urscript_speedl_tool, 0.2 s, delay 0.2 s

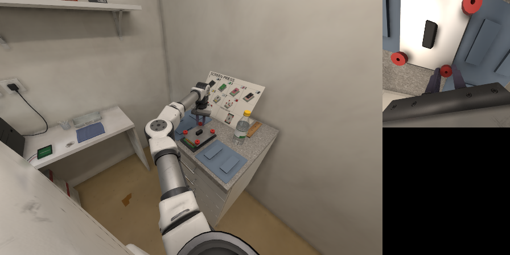R 58 494 636, 0 100 1, -96 0 29, 27. Base. Camera 556, 0 64 77, 100 0 0

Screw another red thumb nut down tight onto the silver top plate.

speedl(in_tool([0.000, 0.000, 0.000, -0.01, 0.00, -2.08]), a=5)
rq_move(158)
set_base([0.000, 0.000, 0.00])
